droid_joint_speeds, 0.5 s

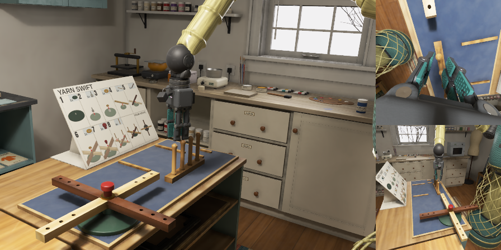R joints 122 26 26 108 -66 -39 7, 693 -196 170, 0 0 -100, 73 -69 0, 30. Torso joints 846. Base. Camera 376 867 525, 25 -93 -28, -96 -27 4

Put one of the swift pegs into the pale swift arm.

[-0.01, -0.02, 0.01, -0.02, 0.01, -0.01, 0.00, 0.73, 0.000, 0.000, 0.000, 0.000]
